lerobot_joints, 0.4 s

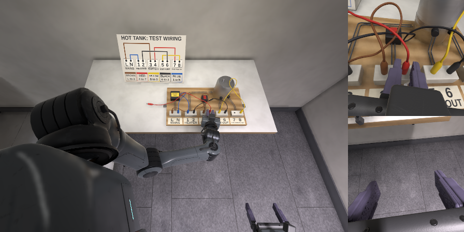R joints 34 48 -60 100 -35 -7 -143, 494 -101 991, 33 68 -65, 94 -32 14, 94. L joints 9 -9 -1 69 61 -13 7, 523 397 904, 44 78 -45, 87 -49 1, 18. Torso joints 587. Base. Head 71 63. Camera 181 60 1700, 15 43 -89, 95 -33 0
{"right_j1.pos": 34.3, "right_j2.pos": 48.4, "right_j3.pos": -60.3, "right_j4.pos": 100.3, "right_j5.pos": -35.4, "right_j6.pos": -6.7, "right_j7.pos": -143.1, "right_grip.pos": 100, "left_j1.pos": 8.8, "left_j2.pos": -9.0, "left_j3.pos": -0.6, "left_j4.pos": 69.1, "left_j5.pos": 61.0, "left_j6.pos": -13.1, "left_j7.pos": 7.1, "left_grip.pos": 19, "t1.pos": 586.5, "forward.pos": 0.0, "left.pos": 0.0, "turn_left.pos": 0.0, "pan.pos": 70.9, "tilt.pos": 63.0}

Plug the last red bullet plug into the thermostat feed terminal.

{"right_j1.pos": 34.3, "right_j2.pos": 48.5, "right_j3.pos": -60.3, "right_j4.pos": 100.3, "right_j5.pos": -35.4, "right_j6.pos": -6.7, "right_j7.pos": -143.1, "right_grip.pos": 100, "left_j1.pos": 6.8, "left_j2.pos": -10.0, "left_j3.pos": -2.0, "left_j4.pos": 73.8, "left_j5.pos": 63.1, "left_j6.pos": -14.0, "left_j7.pos": 4.0, "left_grip.pos": 19, "t1.pos": 586.5, "forward.pos": 0.0, "left.pos": 0.0, "turn_left.pos": 0.0, "pan.pos": 70.8, "tilt.pos": 63.0}
